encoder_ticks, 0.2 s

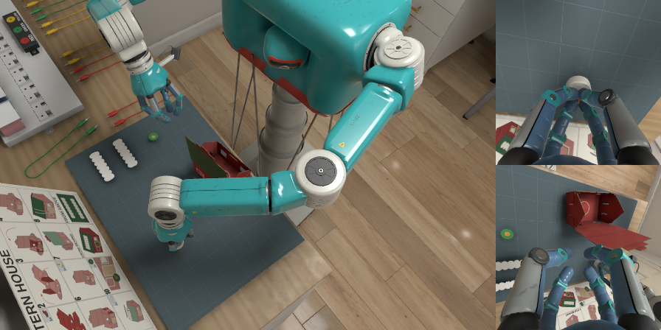R joints 66 36 -39 105 88 -92 28, 426 -50 220, -3 47 -88, 68 66 33, 24, tips 0 -19 123, 19 0 123, 0 19 123, -19 0 123. L joints 80 29 -73 58 82 -82 2, 591 145 75, 7 0 -100, -73 69 -5, 3, tips 0 8 123, 8 0 123, 0 -8 123, -8 0 124. Torso joints 466. Base. Camera 707 453 1017, -35 -31 -88, -71 70 4
2803,2453,1600,3242,3052,1005,2364,24,0,-19,123,19,0,123,0,19,123,-19,0,123,2955,2375,1220,2713,2982,1118,2065,3,0,8,123,8,0,123,0,-8,123,-8,0,124,466,0,0,2048

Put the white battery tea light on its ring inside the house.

2803,2453,1600,3243,3052,1005,2364,24,0,-19,123,19,0,123,0,19,123,-19,0,123,2959,2478,1244,2897,2996,1069,2149,0,0,2,120,-3,0,118,0,2,118,2,0,118,466,0,0,2048
